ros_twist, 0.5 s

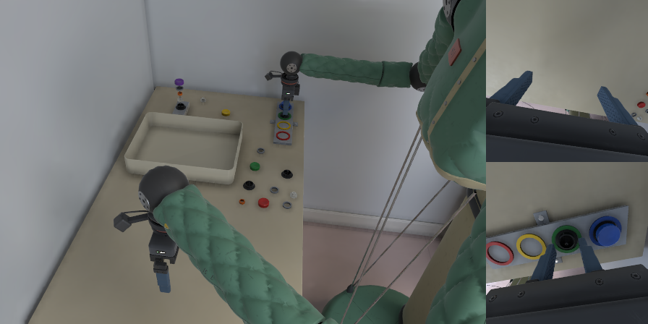R 494 -597 850, 0 0 -100, 0 -100 0, 39. L 716 368 1076, 0 0 -100, 0 -100 0, 110. Base. Camera 543 867 1803, 6 -75 -65, -99 -12 4

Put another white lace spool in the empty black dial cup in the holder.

right_twist: {linear: {x: 0.196, y: 0.054, z: 0.027}, angular: {x: 0.00, y: 0.00, z: 0.00}}
right_gripper: {position: 0.028}
left_twist: {linear: {x: 0.001, y: 0.000, z: -0.001}, angular: {x: 0.00, y: 0.00, z: 0.00}}
left_gripper: {position: 0.110}
cmd_vel: {linear: {x: 0.000, y: 0.000}, angular: {z: -0.001}}
